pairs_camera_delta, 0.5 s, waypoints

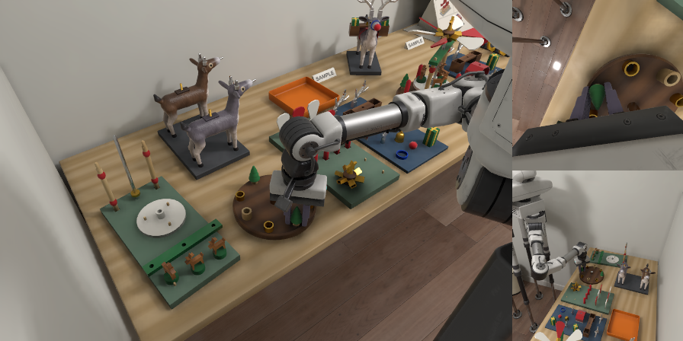R 90 107 833, 4 74 67, -98 -10 17, 26. Base. Camera 679, -4 -74 -67

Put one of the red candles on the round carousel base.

position x=+0 y=-4 z=-3 rotation rx=-0.2 ry=+0.1 rz=-0.1 grip=+16 | base forward=+0 left=+0 turn_left=+0.0
